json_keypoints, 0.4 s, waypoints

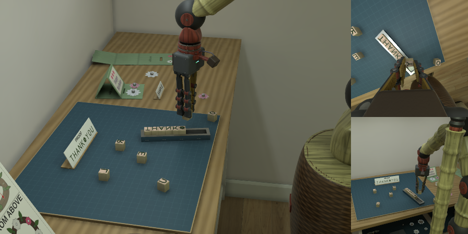R 522 -44 93, 1 0 -100, -40 -91 0, 23. Base. Camera 331 1352 811, 14 -87 -47, -99 -16 1
{"arm": {"points": [521.1, -43.4, 212.8, 530.8, -24.2, 92.8, 513.3, -63.7, 92.8]}, "base": [0.0, 0.0, 0.000]}

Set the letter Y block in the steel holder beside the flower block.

{"arm": {"points": [507.0, -21.6, 196.8, 504.2, -2.2, 76.7, 512.2, -41.7, 76.9]}, "base": [0.4, 0.0, 0.000]}
